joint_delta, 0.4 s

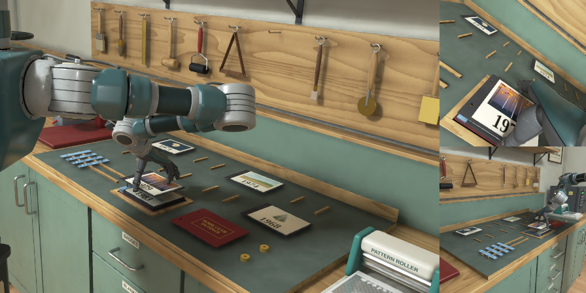R joints 77 66 -108 131 27 -81 118, 440 -227 70, 7 8 -99, 81 -58 1, 96, tips 12 -9 123, 24 127 113, 4 117 125, -15 127 113, -28 77 109. Torso joints 711. Base. Camera -818 -535 612, 95 8 -31, 11 -99 6

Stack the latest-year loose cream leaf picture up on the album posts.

R474489493482469512517500t499508502i500500500m500493502r500500500l499501500 B500500500
